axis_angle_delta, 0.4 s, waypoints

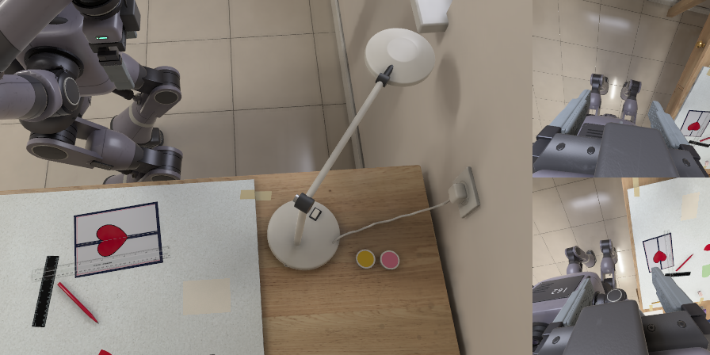R 261 -308 547, 0 0 -100, 0 -100 0, 94. L 403 -7 465, 0 0 -100, 0 -100 0, 94. Camera 473 -807 1186, 2 38 -92, 100 -6 -1

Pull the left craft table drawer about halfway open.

right position: 0.9 -2.0 -4.4; rotation: 0.32 -0.72 -0.61 12.0; gripper: 9.0
left position: 0.0 0.0 0.0
